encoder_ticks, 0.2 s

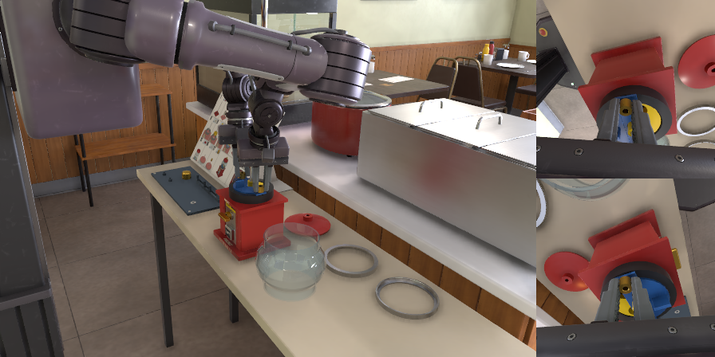R joints 76 22 -98 99 -65 -16 91, 427 24 177, 8 23 -97, -95 32 0, 14. L joints 90 41 -114 104 -57 5 43, 427 121 178, -8 -23 -97, 94 -33 0, 14. Torso joints 877. Base. Camera -65 -845 618, 47 79 -39, 86 -50 1
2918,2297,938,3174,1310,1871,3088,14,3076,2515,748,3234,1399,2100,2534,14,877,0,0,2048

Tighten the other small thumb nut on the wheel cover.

2889,2274,965,3195,1254,1764,3431,29,3119,2439,696,3176,1376,2190,2253,24,876,0,0,2048
